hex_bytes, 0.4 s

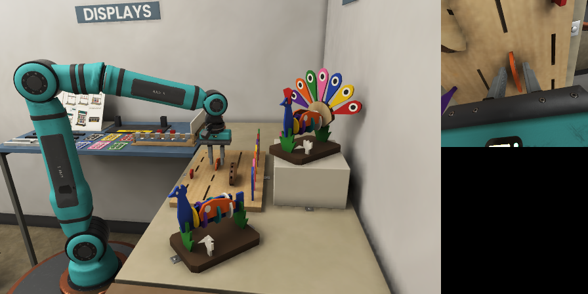R -31 456 1076, 0 100 0, -99 0 17, 30. Camera 1351, -1 35 94, 100 4 0

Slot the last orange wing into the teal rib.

80180080D800800800B91
